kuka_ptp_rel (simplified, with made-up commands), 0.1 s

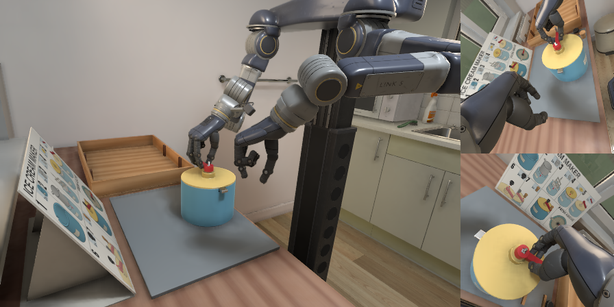R joints 11 21 -63 105 -11 -91 50, 423 2 162, 2 -1 -100, 100 2 1, 10, tips 15 33 124, 24 58 126, 6 58 125, -10 42 56, -22 42 51. L joints 78 78 -99 102 101 -54 -43, 427 249 218, 0 0 -100, -50 87 0, 16, tips 15 -25 125, 15 -69 126, 6 -43 74, -10 -40 66, -21 -39 59. Torso joints 693. Base. Camera 772 688 445, -51 -80 -31, -85 52 5

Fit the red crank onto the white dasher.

R: PTP_REL {A1 -0.12, A2 0.14, A3 0.09, A4 0.11, A5 0.10, A6 -0.21, A7 0.01}
R: GRIP(0.0)
R: SET_thumb({thumb_x -1.0, thumb_y -9.0, thumb_z 2.0})
R: SET_index({index_x 1.0, index_y 4.0, index_z 1.0})
R: SET_middle({middle_x 0.0, middle_y 2.0, middle_z 1.0})
L: GRIP(15.6)
